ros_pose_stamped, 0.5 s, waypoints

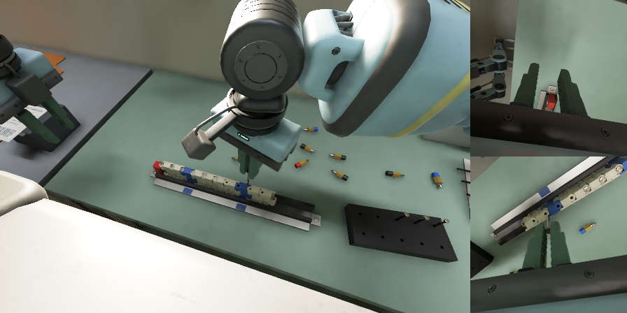R 378 54 132, 0 0 -100, 34 94 0, 7. L 340 409 156, 0 0 -100, 100 -1 0, 26. Base. Head 17 54. Camera 190 22 432, 56 17 -81, 30 -95 0
right_pose: {position: {x: 0.3776, y: 0.0540, z: 0.1321}, orientation: {x: 0.173, y: 0.985, z: 0.001, w: 0.000}}
right_gripper: {position: 0.0071}
left_pose: {position: {x: 0.3401, y: 0.4093, z: 0.1562}, orientation: {x: 0.710, y: 0.704, z: 0.001, w: 0.000}}
left_gripper: {position: 0.0262}
base: {forward: 0.0000, left: 0.0000, turn_left: 0.000}
head: {pan: 0.302, tilt: 0.949}

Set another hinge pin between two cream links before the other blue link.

right_pose: {position: {x: 0.3766, y: 0.0975, z: 0.1257}, orientation: {x: 0.170, y: 0.985, z: 0.003, w: 0.003}}
right_gripper: {position: 0.0002}
left_pose: {position: {x: 0.3400, y: 0.4095, z: 0.1562}, orientation: {x: 0.712, y: 0.703, z: 0.000, w: -0.002}}
base: {forward: 0.0001, left: 0.0004, turn_left: 0.000}
head: {pan: 0.301, tilt: 0.947}
